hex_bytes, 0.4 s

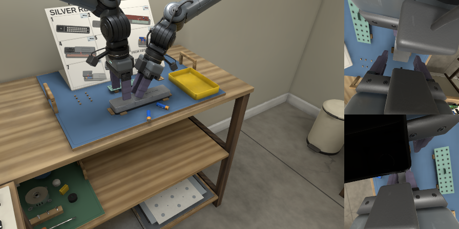R -104 471 758, -42 87 -28, -56 0 83, 23. L -152 446 726, 0 100 0, 56 0 -83, 72. Base. Camera 530, 2 60 80, 100 -4 0

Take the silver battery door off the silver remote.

7FD800807800800800C007EF80D7FC8008008003AA800800800
